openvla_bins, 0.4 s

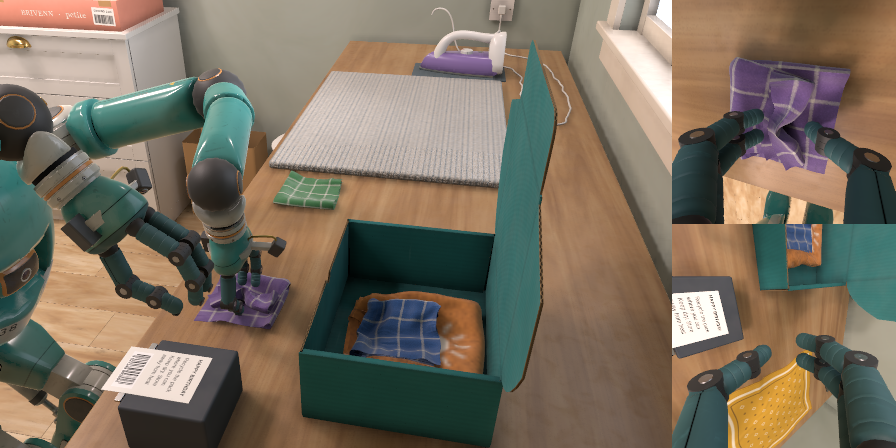R -163 74 626, 62 73 29, 75 -46 -47, 24, tips 0 -21 145, 12 20 147, -12 20 147. L -150 111 952, 5 70 72, -17 71 -68, 41, tips 0 30 145, 12 -28 146, -12 -28 146. Base. Camera 1382, 0 -85 -53

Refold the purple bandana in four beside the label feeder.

128 128 128 128 128 128 50 128 128 128 128 128 128 128 128 128 127 114 117 125 129 130 82 128 128 128 128 128 128 128 128 128 128 128 128
